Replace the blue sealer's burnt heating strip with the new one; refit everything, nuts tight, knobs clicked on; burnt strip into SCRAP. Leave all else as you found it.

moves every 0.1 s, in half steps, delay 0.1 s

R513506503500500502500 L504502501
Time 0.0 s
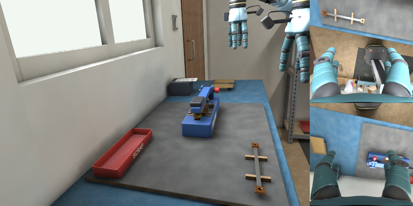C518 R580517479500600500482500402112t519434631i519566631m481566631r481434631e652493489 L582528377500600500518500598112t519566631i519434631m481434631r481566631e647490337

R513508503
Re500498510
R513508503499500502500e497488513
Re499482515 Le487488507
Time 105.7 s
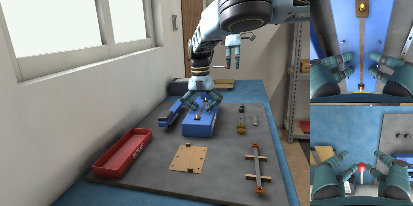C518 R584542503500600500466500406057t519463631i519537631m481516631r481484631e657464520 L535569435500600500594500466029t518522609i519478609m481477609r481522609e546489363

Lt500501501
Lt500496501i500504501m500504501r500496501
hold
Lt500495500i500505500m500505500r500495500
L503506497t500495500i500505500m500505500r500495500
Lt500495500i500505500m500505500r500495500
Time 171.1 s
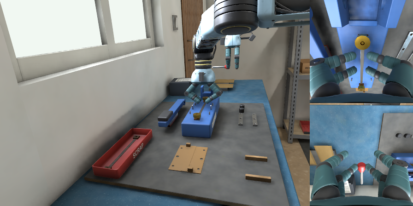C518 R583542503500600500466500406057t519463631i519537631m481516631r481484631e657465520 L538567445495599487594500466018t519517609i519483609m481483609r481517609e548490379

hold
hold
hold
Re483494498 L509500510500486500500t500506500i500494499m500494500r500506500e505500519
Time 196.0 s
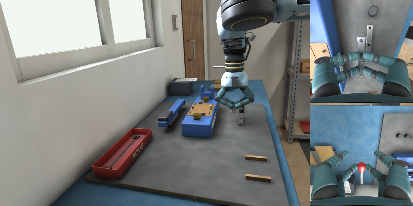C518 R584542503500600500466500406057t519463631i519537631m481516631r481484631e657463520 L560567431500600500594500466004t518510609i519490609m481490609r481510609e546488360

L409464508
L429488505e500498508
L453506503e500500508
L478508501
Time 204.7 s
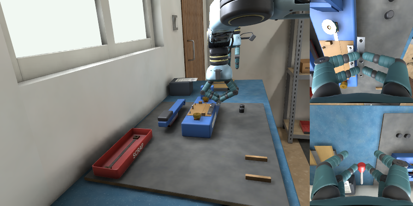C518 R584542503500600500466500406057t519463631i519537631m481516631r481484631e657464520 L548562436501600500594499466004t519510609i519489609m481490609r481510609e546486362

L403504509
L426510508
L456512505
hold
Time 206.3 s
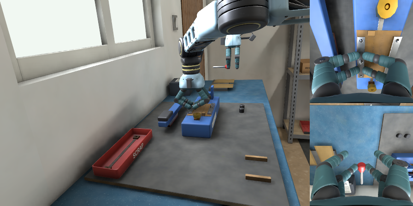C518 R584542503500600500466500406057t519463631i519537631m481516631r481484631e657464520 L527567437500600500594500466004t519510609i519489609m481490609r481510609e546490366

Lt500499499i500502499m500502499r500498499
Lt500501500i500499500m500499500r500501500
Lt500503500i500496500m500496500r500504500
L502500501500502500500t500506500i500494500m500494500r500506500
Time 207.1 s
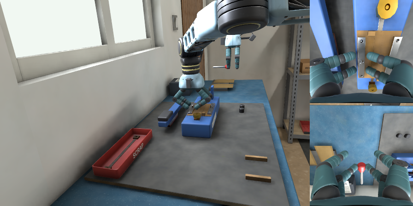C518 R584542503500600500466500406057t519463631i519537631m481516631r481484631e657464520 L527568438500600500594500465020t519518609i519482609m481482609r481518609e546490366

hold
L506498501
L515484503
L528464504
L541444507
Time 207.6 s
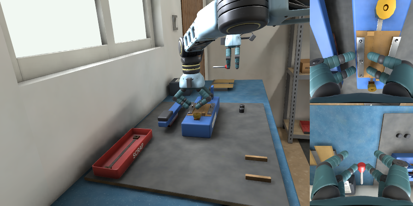C518 R584542503500600500466500406057t519463631i519537631m481516631r481484631e657464520 L528567438500600500594500465021t519519609i519481609m481481609r481519609e546490366

L551432508
L554434510
L549446509
L534470506
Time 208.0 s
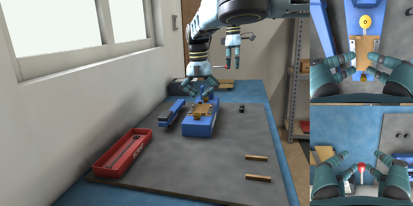C518 R584542503500600500466500406057t519463631i519537631m481516631r481484631e657464520 L535556439500600500594500465021t519519609i519481609m481481609r481519609e546485364

L517490504
hold
L504504501
hold
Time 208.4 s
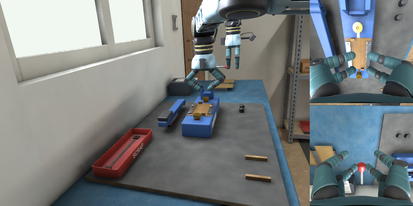C518 R584542503500600500466500406057t519463631i519537631m481516631r481484631e657464520 L539553440500600500594500465021t519519609i519481609m481481609r481519609e546483364

hold
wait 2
Lt500506507i500494507m500495507r500505507
Lt500519518i500480518m500481518r500520518
Lt500535521i500464521m500464521r500536521
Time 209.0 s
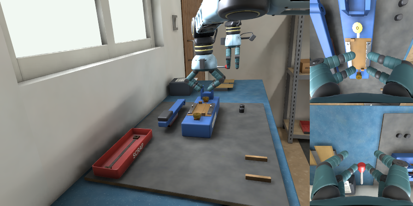C518 R584542503500600500466500406057t519463631i519537631m481516631r481484631e657464520 L539553440500600500594500465024t519520611i519480611m481480611r481520611e546484365

Lt500539514i500463515m500463515r500537515
Lt500526506i500470506m500470506r500530506
Lt500514500
hold
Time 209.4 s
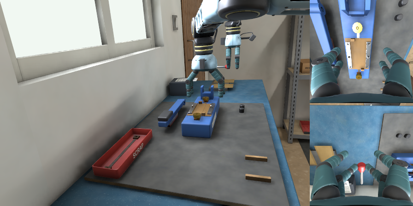C518 R584542503500600500466500406057t519463631i519537631m481516631r481484631e657464520 L539553440500600500594500465104t518561632i519442632m481442632r481558632e546484365

hold
L519502504t500495500i500505500m500505500r500494500
L536504506498500500500t500488500i500512500m500512500r500489500
L549506509497498503500r500489500e501496522
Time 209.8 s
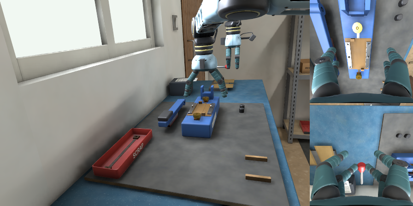C518 R584542503500600500466500406057t519463631i519537631m481516631r481484631e657464520 L540553440500600500594500465112t518565632i519435632m481435632r481564632e546484365

L552508510t500490499i500510499m500510499r500490499e502494526
L552508510496500501500t500490499i500510499m500510499r500490499
L554508510496500501500t500489500i500511500m500510500r500489500
L552508510496500501500t500488500i500511500m500511500r500488500
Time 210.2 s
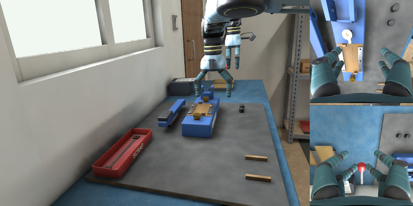C518 R584542503500600500466500406057t519463631i519537631m481516631r481484631e657463520 L548554442499600498594500465085t518550631i519449631m481449631r481551631e547482368

L554508511496500501500t500488500i500512500m500512500r500488500
L554506510496500501500t500488500i500511500m500511500r500489500
L554506510496500501500t500488500i500512500m500511500r500488500
L552506510496500501500t500488500i500512500m500512500r500488500
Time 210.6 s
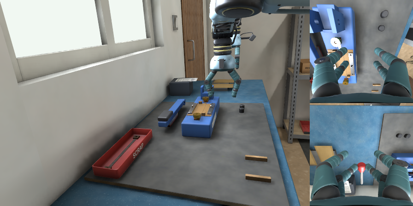C518 R584542503500600500466500406057t519463631i519537631m481516631r481484631e657463520 L556556444498600496594500465057t518535631i519462631m481462631r481538631e547482372

L552508510496500501500t500490500i500512500m500512500r500488500
L552510510496500501500t500495500i500507500m500511500r500495500
L552512510496500501500t500497500i500506500m500506500r500494500
L547516509496500501500t500498499i500503499m500503499r500497499
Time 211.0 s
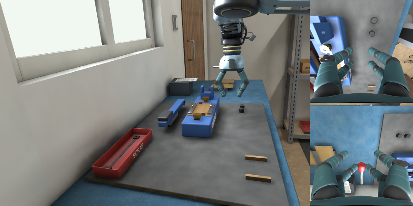C518 R584542503500600500466500406057t519463631i519537631m481516631r481484631e657463520 L565557445497600493594500465032t518523631i519475631m481475631r481525631e548482378

L543522508497500503500t500494499i500508498m500507498r500491498
L534530506t500498499i500503499m500503499r500497499
L528536506498500500500t500496499i500507498m500508498r500493498
L519538504t500502501i500499501m500498501r500502501
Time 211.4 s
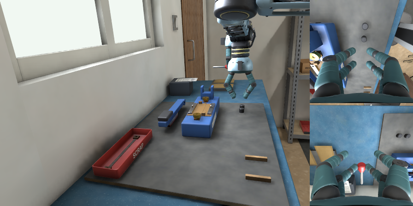C518 R584542503500600500466500406057t519463631i519537631m481516631r481484631e657463520 L572561447496600491594500465022t518519630i519480630m481481630r481519630e549483383

L513538501i500498501
L506526501t500503501
L504514499
hold
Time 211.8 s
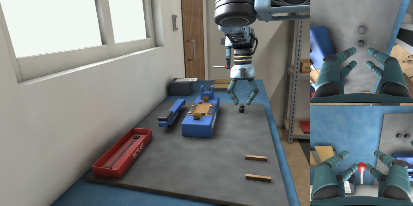C518 R584542503500600500466500406057t519463631i519537631m481516631r481484631e657463520 L574567447497599490594500466024t518520631i519480631m481480631r481520631e550487386

hold
hold
L502514501
L502528501
L502540501
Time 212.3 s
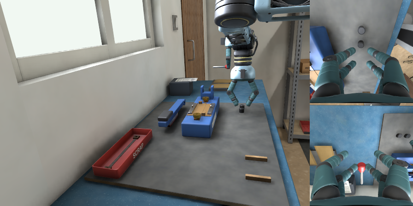C518 R584542503500600500466500406057t519463631i519537631m481516631r481484631e657463520 L574568447497599490594500466026t518521631i519479631m481479631r481521631e550487386

L502540500
L502528500
L502514500500500502500
hold
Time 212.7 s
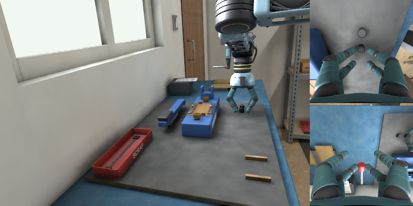C518 R584542503500600500466500406057t519463631i519537631m481516631r481484631e657463520 L574574447497599490594500466026t518521631i519479631m481479631r481521631e550491387

hold
hold
Lt500495500i500505500m500505500r500495500
hold
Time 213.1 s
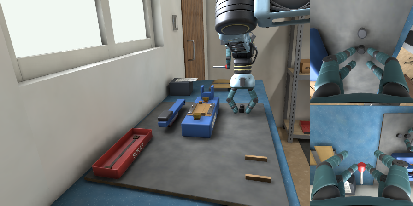C518 R584542503500600500466500406057t519463631i519537631m481516631r481484631e657463520 L574575447496599490594500466026t518521631i519479631m481479631r481521631e550491387

Lt500495500m500505500r500495500
Lt500495500i500505500m500505500r500495500
Lt500495500i500505500m500505500r500495500
Lt500500499i500499500m500505500r500495500
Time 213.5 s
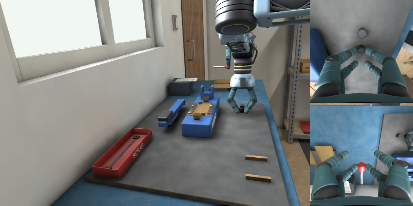C518 R584542503500600500466500406057t519463631i519537631m481516631r481484631e657463520 L574575447496599490594500466015t518515631i519484631m481485631r481515631e550491387

Lm500505500r500495500
Lt500501499i500500499m500505500r500495500
Lm500505500r500495500
Lm500505500r500495500
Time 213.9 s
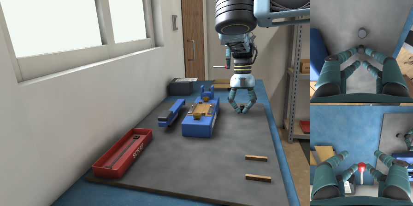C518 R584542503500600500466500406057t519463631i519537631m481516631r481484631e657463520 L574575447496599490594500466017t518516631i519483631m481491631r481509631e550491387

Lt500494499i500510497m500509496r500491496
Lt500480491i500531484m500528481r500472481
Lt500469481i500545466m500541462r500459462
Lt500467477i500546459m500543456r500457456
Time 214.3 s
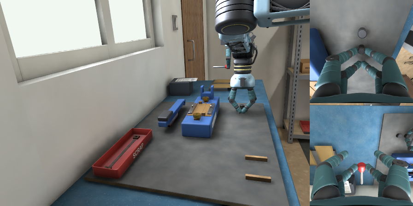C518 R584542503500600500466500406057t519463631i519537631m481516631r481484631e657463520 L574575447496599490594500466012t518514630i519486630m481495630r481505630e550491387

L500484498t500469480i500545463m500542460r500459460
L490456492t500475486i500540471m500537469r500463469
L471436480t500480490i500534478m500531477r500469477
L442434465t500486494i500527486m500524485r500476485
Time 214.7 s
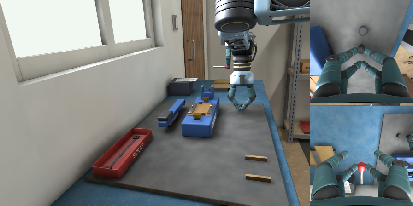C518 R584542504500600500466500406057t519463631i519537631m481516631r481484631e657463520 L573570447496599491594500465010t518512629i519486630m481495630r481505630e550489386

L420442452t500482492i500531482m500528481r500472481e484470426
L404450445t500478489i500535477m500532476r500468476e487476423
L401454442498500500500t500475486i500539472m500536470r500464470e491482422
L399456440t500472483i500543467m500539465r500461465e496486425
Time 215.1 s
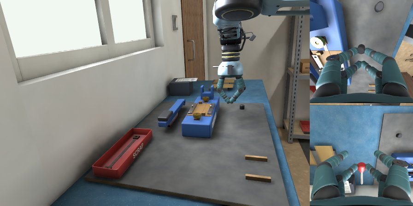C518 R584542503500600500466500406057t519463631i519537631m481516631r481484631e657463520 L559560438496600491594500465011t518513630i519486630m481495630r481505630e547483373

L408470444t500469480i500545461m500542459r500458459
L425492454t500468478i500547458m500543456r500457456
L449506469
L473508484t500473484i500543466m500539464r500461465
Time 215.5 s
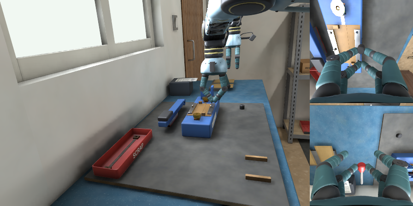C518 R584542503500600500466500406057t519463631i519537631m481516631r481484631e657464520 L543556429497600491594500466010t518512629i519486630m481496630r481504630e547481361

L492504494t501478488i500537474m500534473r500466473
Lt501483492i500531482m500528481r500473481
Lt500486494i500526486m500523485r500477485
hold
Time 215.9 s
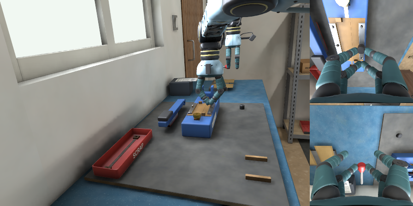C518 R584542503500600500466500406057t519463631i519537631m481516631r481484631e657464520 L541557428496599490594500465011t519513629i519486630m481495630r481505630e547482359

L504504499501500504500
L503508497504500509500
L505514497507500511500
L503518497
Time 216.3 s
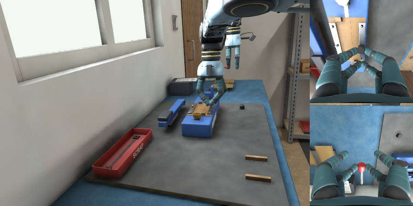C518 R584542503500600500466500406057t519463631i519537631m481516631r481484631e657464520 L541558427493599491594504466011t518513630i519486630m481495630r481505630e547482358

L504516499
L504510499
hold
hold
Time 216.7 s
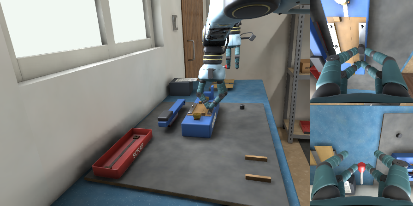C518 R584542503500600500466500406057t519463631i519537631m481516631r481484631e657464520 L541560427491599493594506466011t518513630i519486630m481495630r481505630e547483357

hold
hold
L502506500
L502514500
L504518499
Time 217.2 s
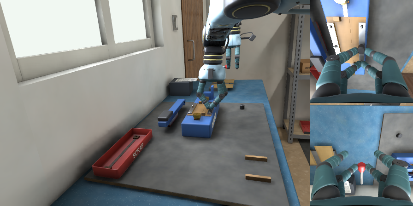C518 R584542503500600500466500406057t519463631i519537631m481516631r481484631e657464520 L541560427491599493594506466011t518513630i519486630m481495630r481505630e547483357

L504522499t501482491i500531481m500529480r500472480
L501526498t501479489i500536476m500533475r500468475
L501528498t500475486i500539473m500536470r500464470
L501528498t500472484i500542468m500539464r500461465
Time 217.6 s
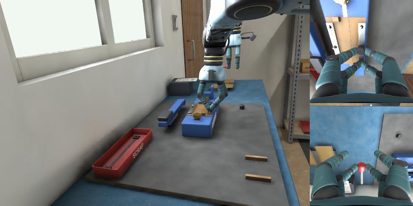C518 R584542503500600500466500406057t519463631i519537631m481516631r481484631e657464520 L541561427491599494594507466010t519512629i519486630m481495630r481505630e547484357

Lt500470481i500545462m500542458r500458459
Lt500469480i500547460m500543456r500457456
hold
hold
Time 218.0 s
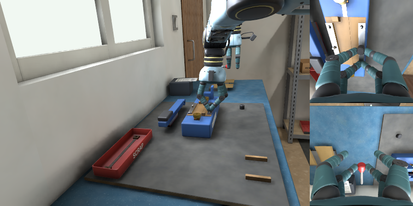C518 R584542503500600500466500406057t519463631i519537631m481516631r481484631e657464520 L541562427491599495594507466009t518511628i519486630m481496630r481504630e547484357

L502518500
L502510500
L502500500
L502494500
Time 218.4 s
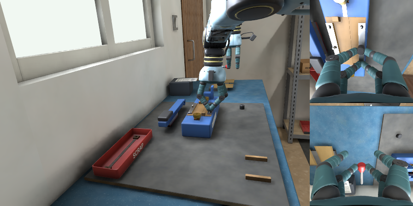C518 R584542503500600500466500406057t519463631i519537631m481516631r481484631e657464520 L541561427491599495594507466009t518511628i519486630m481496630r481504630e547484357

L502492501
hold
L504494501
hold
